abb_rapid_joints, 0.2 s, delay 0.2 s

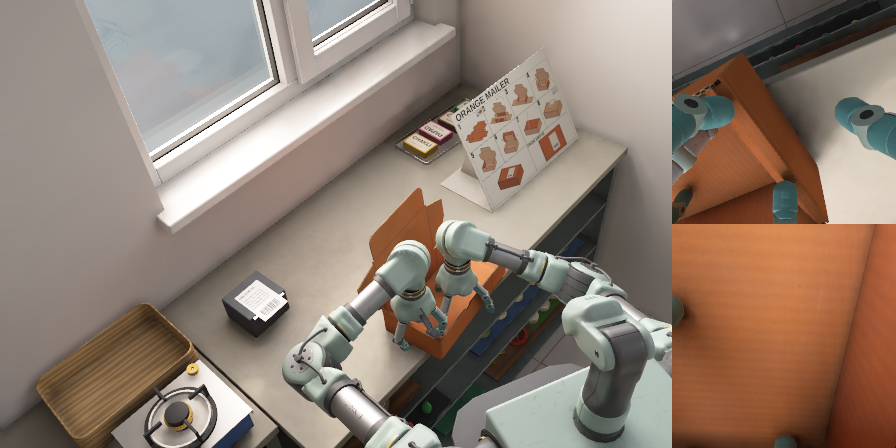R joints 63 11 -55 79 112 -141 -76, 548 -56 20, -1 3 -100, -100 -8 1, 141, tips 0 -75 149, 71 41 146, -67 40 148. L joints 75 23 -68 103 129 -135 66, 481 79 92, 2 -3 -100, -51 86 -4, 71, tips 0 44 147, 38 -21 147, -37 -20 146. Torso joints 263. Base. Camera -311 405 1291, 70 -17 -70, -35 -93 -13
T_ROB_R: MoveAbsJ [62.8,11.0,-55.2,79.5,112.1,-140.7,-75.7], vmax, fine, tool0;
T_ROB_R: g_MoveTo 141.3;
T_ROB_R: Set_thumb [0.0,-75.5,148.7];
T_ROB_R: Set_index [71.0,41.4,146.4];
T_ROB_R: Set_middle [-67.1,40.3,148.0];
T_ROB_L: MoveAbsJ [74.9,23.4,-68.1,102.8,128.9,-134.6,65.9], vmax, fine, tool0;
T_ROB_L: g_MoveTo 70.6;
T_ROB_L: Set_thumb [0.0,43.9,146.7];
T_ROB_L: Set_index [38.2,-20.8,146.6];
T_ROB_L: Set_middle [-37.3,-20.4,146.4];
Set_torso [262.8];
Set_base [0.0,0.0,0.0];

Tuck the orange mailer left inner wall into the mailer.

T_ROB_R: MoveAbsJ [64.0,10.0,-56.4,79.3,114.6,-140.4,-73.9], vmax, fine, tool0;
T_ROB_R: g_MoveTo 142.0;
T_ROB_R: Set_thumb [0.0,-81.5,146.8];
T_ROB_R: Set_index [70.1,40.4,147.3];
T_ROB_R: Set_middle [-87.9,51.8,135.7];
T_ROB_L: MoveAbsJ [73.6,22.7,-69.4,101.8,127.9,-135.0,65.8], vmax, fine, tool0;
T_ROB_L: g_MoveTo 78.3;
T_ROB_L: Set_thumb [0.0,44.2,146.7];
T_ROB_L: Set_index [38.9,-26.3,149.6];
T_ROB_L: Set_middle [-41.3,-27.3,148.6];
Set_base [0.1,0.0,0.0];
